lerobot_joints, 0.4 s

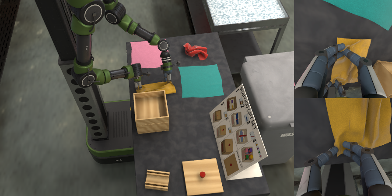R joints -30 -23 87 42 -52 97, 238 -69 16, 0 -5 -100, 1 -100 5, 11, tips 0 -20 143, 12 7 146, -12 7 146. L joints -29 7 61 51 -48 99, 433 -60 40, 2 -12 -99, 15 -98 12, 0, tips 0 5 146, 12 -3 146, -12 -5 147. Torso joints 842. Base. Camera 300 -1272 1566, -1 58 -81, 99 -8 -7
{"right_j1.pos": -30.1, "right_j2.pos": -22.9, "right_j3.pos": 87.5, "right_j4.pos": 41.8, "right_j5.pos": -52.3, "right_j6.pos": 96.8, "right_grip.pos": 8, "right_thumb_x.pos": 0.0, "right_thumb_y.pos": -20.4, "right_thumb_z.pos": 143.0, "right_index_x.pos": 11.5, "right_index_y.pos": 7.4, "right_index_z.pos": 146.1, "right_middle_x.pos": -11.5, "right_middle_y.pos": 7.5, "right_middle_z.pos": 146.0, "left_j1.pos": -28.8, "left_j2.pos": 6.7, "left_j3.pos": 61.4, "left_j4.pos": 50.9, "left_j5.pos": -48.3, "left_j6.pos": 98.9, "left_grip.pos": 0, "left_thumb_x.pos": 0.0, "left_thumb_y.pos": 5.2, "left_thumb_z.pos": 145.8, "left_index_x.pos": 11.5, "left_index_y.pos": -3.0, "left_index_z.pos": 146.4, "left_middle_x.pos": -11.5, "left_middle_y.pos": -4.8, "left_middle_z.pos": 147.2, "t1.pos": 841.7, "forward.pos": 0.0, "left.pos": 0.0, "turn_left.pos": 0.0}

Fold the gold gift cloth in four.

{"right_j1.pos": -30.1, "right_j2.pos": -22.8, "right_j3.pos": 87.4, "right_j4.pos": 41.8, "right_j5.pos": -52.3, "right_j6.pos": 96.7, "right_grip.pos": 4, "right_thumb_x.pos": 0.0, "right_thumb_y.pos": -18.5, "right_thumb_z.pos": 145.9, "right_index_x.pos": 11.5, "right_index_y.pos": 1.9, "right_index_z.pos": 146.7, "right_middle_x.pos": -11.5, "right_middle_y.pos": 2.1, "right_middle_z.pos": 146.9, "left_j1.pos": -28.8, "left_j2.pos": 6.8, "left_j3.pos": 61.3, "left_j4.pos": 50.9, "left_j5.pos": -48.3, "left_j6.pos": 98.9, "left_grip.pos": 0, "left_thumb_x.pos": 0.0, "left_thumb_y.pos": -10.0, "left_thumb_z.pos": 137.9, "left_index_x.pos": 11.5, "left_index_y.pos": 6.6, "left_index_z.pos": 142.0, "left_middle_x.pos": -11.5, "left_middle_y.pos": 7.0, "left_middle_z.pos": 141.9, "t1.pos": 841.7, "forward.pos": 0.0, "left.pos": -0.1, "turn_left.pos": 0.0}
